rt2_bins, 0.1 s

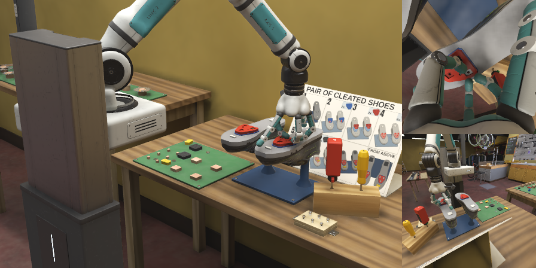R 523 -270 192, 0 0 -100, -1 -100 0, 21, tips 0 -19 132, 112 -37 130, 11 15 132, -11 15 132, -111 -36 131. Base. Camera -800 -1197 809, 66 66 -35, 70 -71 -2

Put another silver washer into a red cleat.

0 128 128 133 128 128 128 220 128 128 128 128 128 128 128 128 128 128 128 128 128 128 128 128 128 128
